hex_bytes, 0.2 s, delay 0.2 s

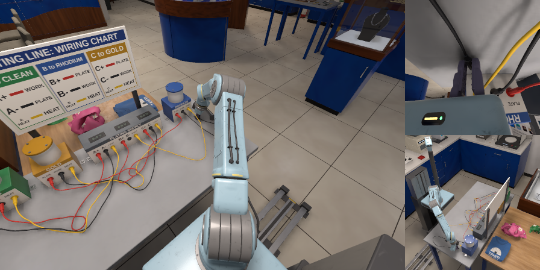R -30 697 805, -23 97 13, -51 -1 -86, 11. Base. Camera 713, 0 73 69, 100 0 0

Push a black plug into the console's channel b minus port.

7B588763480C7FE81CFFF800800800
